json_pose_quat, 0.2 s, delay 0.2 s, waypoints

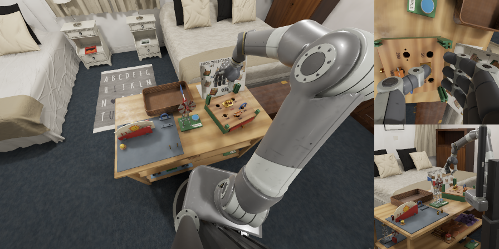R 656 113 301, 16 15 -98, 77 60 22, 22, tips 0 -23 176, 30 21 178, 0 22 178, -30 21 178. Camera 6 173 837, 51 13 -85, 25 -97 0
{"arm": {"position": [0.656, 0.113, 0.301], "rotation": [0.040, 0.435, 0.894, 0.103], "gripper": 0.022, "thumb": [0.000, -0.023, 0.176], "index": [0.030, 0.021, 0.178], "middle": [0.000, 0.022, 0.178], "ring": [-0.030, 0.021, 0.178]}}

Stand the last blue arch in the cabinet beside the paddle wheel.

{"arm": {"position": [0.624, 0.207, 0.364], "rotation": [0.033, 0.416, 0.902, 0.113], "thumb": [0.000, -0.024, 0.176], "ring": [-0.030, 0.022, 0.178]}}
